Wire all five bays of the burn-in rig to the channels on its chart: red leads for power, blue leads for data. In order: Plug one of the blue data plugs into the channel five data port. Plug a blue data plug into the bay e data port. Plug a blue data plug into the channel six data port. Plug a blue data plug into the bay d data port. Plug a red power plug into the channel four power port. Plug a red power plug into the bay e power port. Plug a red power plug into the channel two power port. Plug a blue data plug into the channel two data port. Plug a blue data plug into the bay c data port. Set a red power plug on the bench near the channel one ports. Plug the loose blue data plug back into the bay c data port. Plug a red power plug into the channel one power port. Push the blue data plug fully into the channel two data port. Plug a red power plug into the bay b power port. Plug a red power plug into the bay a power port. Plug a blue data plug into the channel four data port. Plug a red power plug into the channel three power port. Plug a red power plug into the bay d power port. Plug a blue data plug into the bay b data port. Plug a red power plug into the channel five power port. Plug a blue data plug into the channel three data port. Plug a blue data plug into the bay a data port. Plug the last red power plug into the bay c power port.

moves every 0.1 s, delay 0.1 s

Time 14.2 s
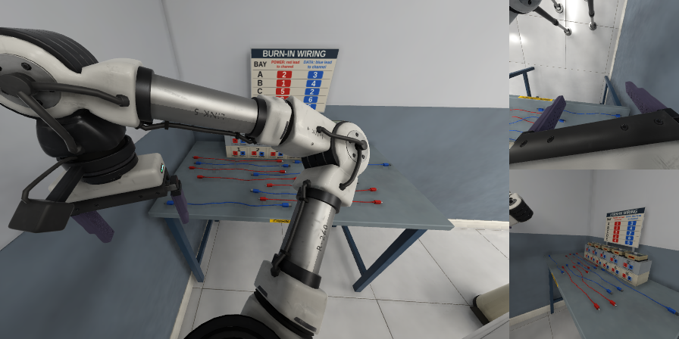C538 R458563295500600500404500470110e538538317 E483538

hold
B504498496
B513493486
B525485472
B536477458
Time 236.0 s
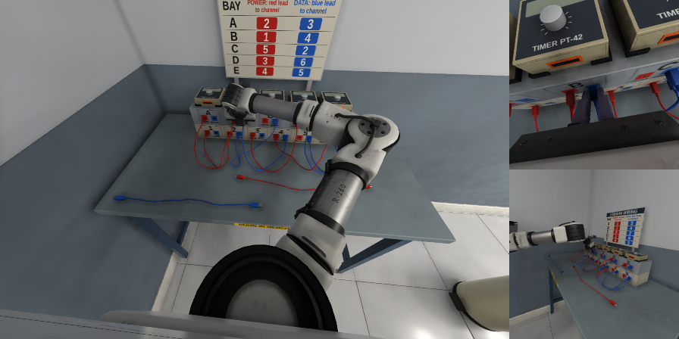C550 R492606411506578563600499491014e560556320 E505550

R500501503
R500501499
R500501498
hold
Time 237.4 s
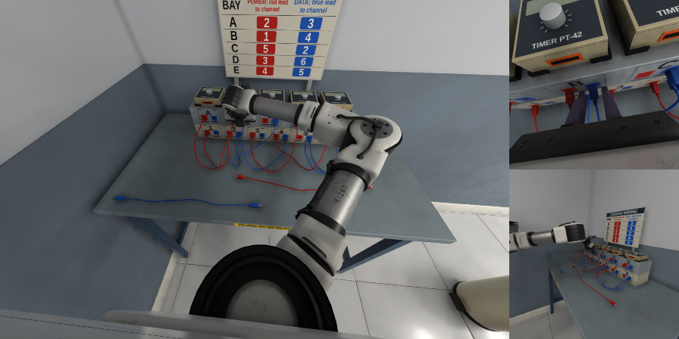C550 R492605410505577564600500492028e561555319 E505550

R500484489503488500500
R499489488503485500500
R499495488502483500500
R499499486502482501500e520505480
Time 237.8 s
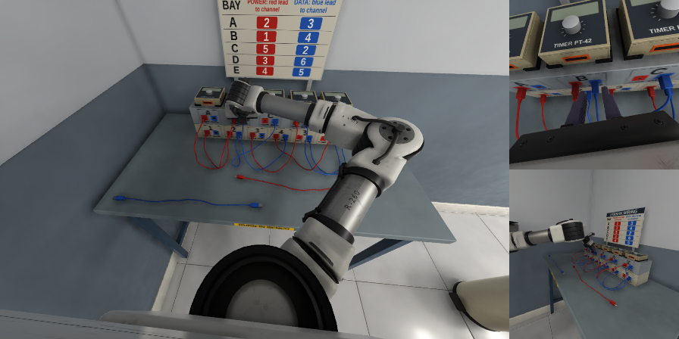C550 R492599406496574567600500507028e567554313 E505550

R499504482502481501500
R499508476503481501500
R498511471503482501500
R498513468503482502500
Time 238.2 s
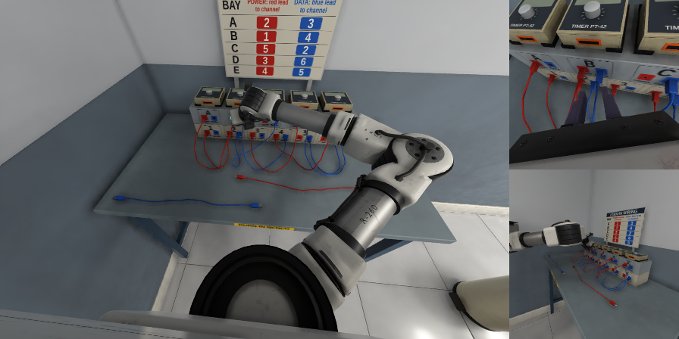C550 R491600398477572566594500533028e576557304 E505550

R498514465502481502500
R498516463502481502500
R498518461502482502500
R498518461502482502500
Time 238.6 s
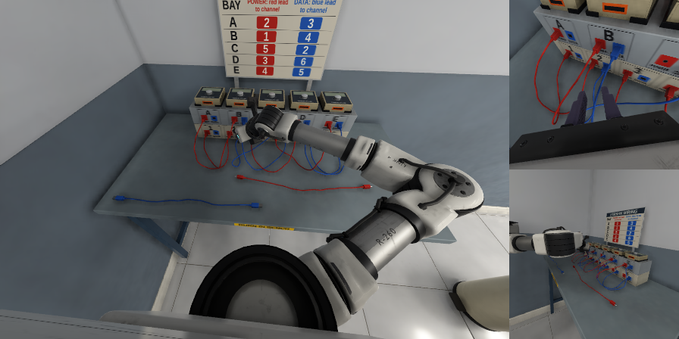C550 R490606384458568560582500557028e585565292 E505550

R498517463502481502500
R498517466502481502500
R498517469501482502500
R498516473501482502500
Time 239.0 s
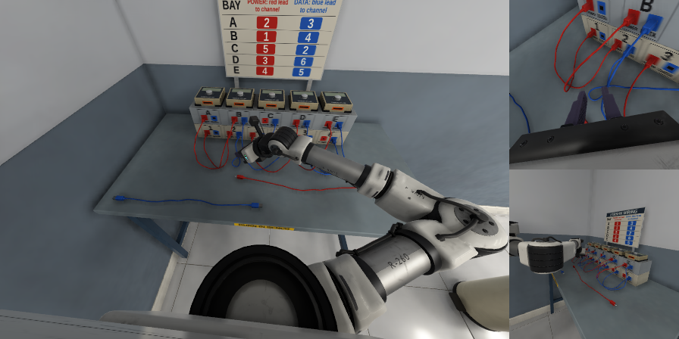C550 R489613368442565549564500577028e590573279 E505550

R499514477501481502500
R499513482501481503500
R499513487501481503500
R499513491501483502500
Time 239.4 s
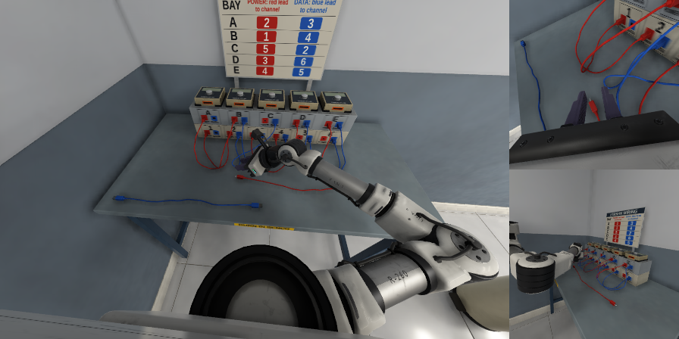C550 R489619358429562533542500591028e592585273 E505550

R500513494501485502500
R500513496500489502500
R500511498500494501500
R500508499500497500500
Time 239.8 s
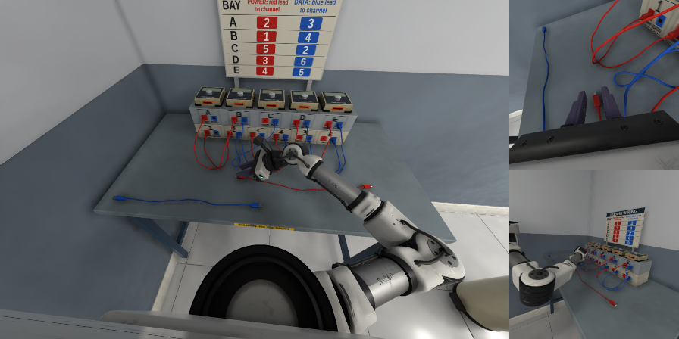C550 R488624355421558518522500598028e589596273 E505550

R500504500
hold
hold
hold
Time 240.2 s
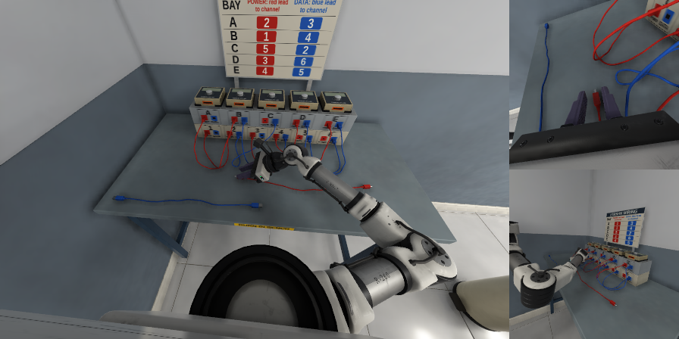C550 R488626355420558516519500598028e589598274 E505550

R500505499500499500500
R501511499500498500500
R501513500500498500500
R501511500
R500508500
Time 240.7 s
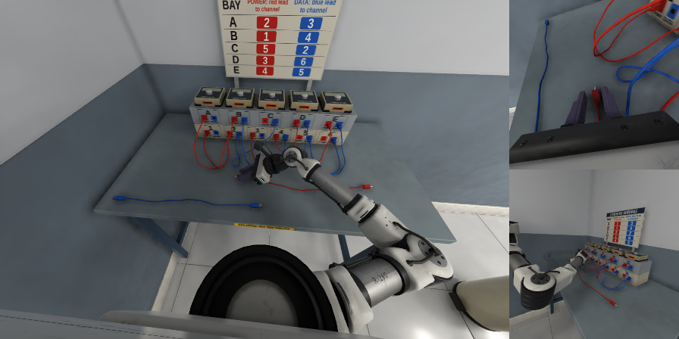C550 R489629355420558514517500598028e588600274 E505550

R500505500
hold
hold
R500501500500500499472
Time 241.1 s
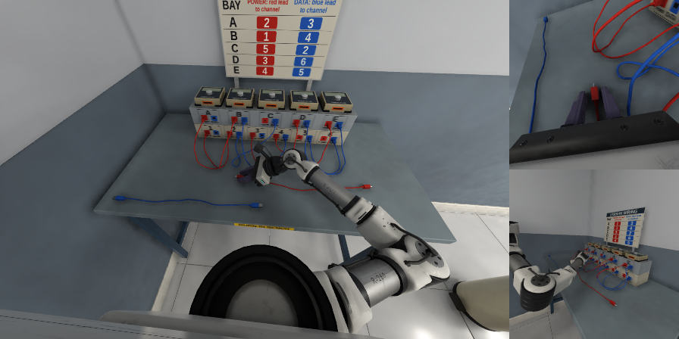C550 R489632355420558514517500599028e588601274 E505550

hold
hold
hold
hold
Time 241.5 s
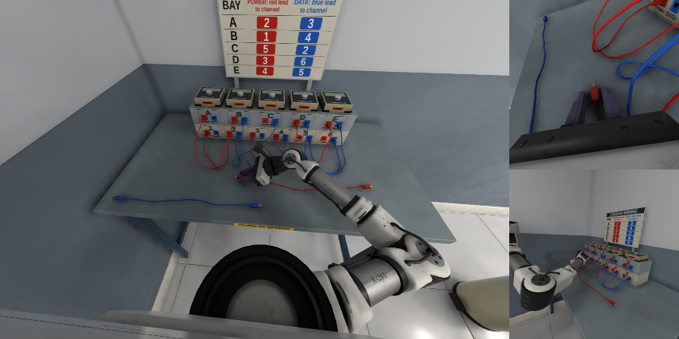C550 R488632355420559514517500599024e588600274 E505550

hold
hold
hold
hold
hold
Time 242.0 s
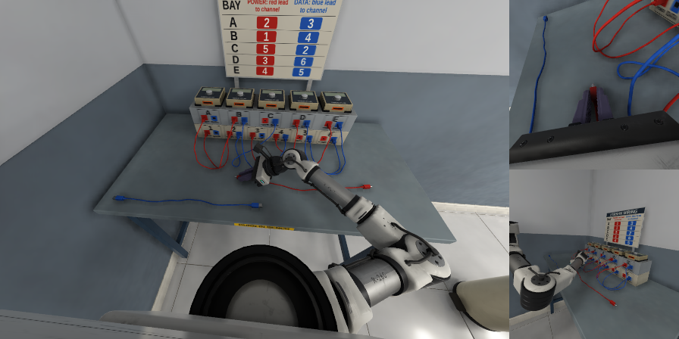C550 R489632355420559514517500599012e588600274 E505550

R502491501500502500500
R505480502500504500500
R514473506500508500500
R523472510500513500500
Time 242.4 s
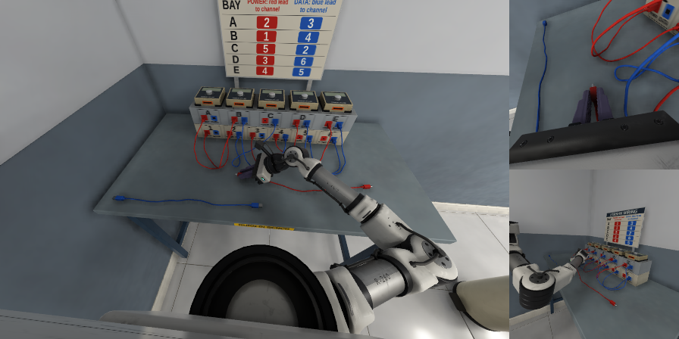C550 R490626355421559517521500598012e589598273 E505550

R530475514500517500500
R533479515500518500500
R534482516500519500500
R535483516500519500500
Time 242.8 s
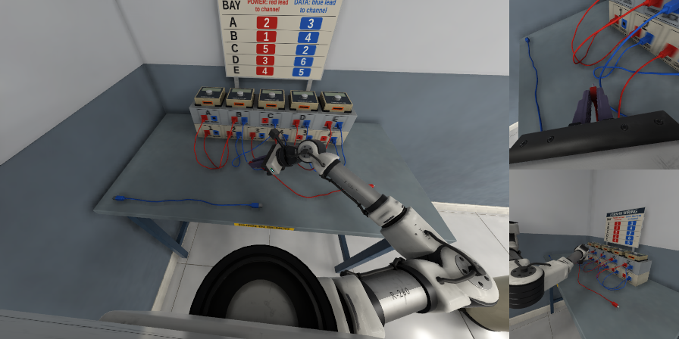C550 R503617361427559535544501590012e592590265 E505550

R535483516500519500500
R535483516500519500500
R535483516500520500500
R535483516500520500500
